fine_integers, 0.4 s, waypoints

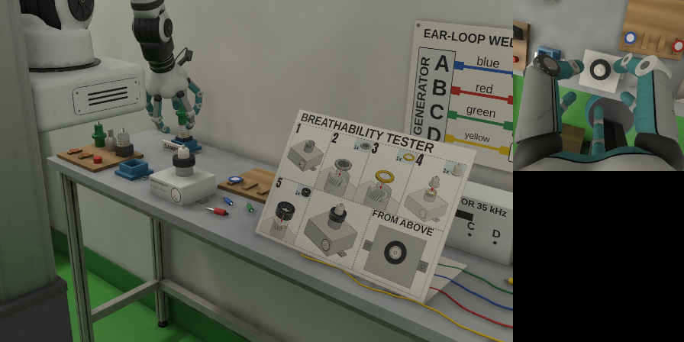R 465 202 219, 36 18 -91, -57 -74 -37, 77, tips 0 -46 146, 45 -14 146, 27 38 146, -27 38 146, -45 -14 146. Camera -411 -922 624, 67 65 -36, 70 -72 0
46461,20185,21916,-26453,9491,-4110,7707,0,-4644,14625,4460,-1419,14603,2734,3766,14643,-2729,3780,14637,-4462,-1442,14641

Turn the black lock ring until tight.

done
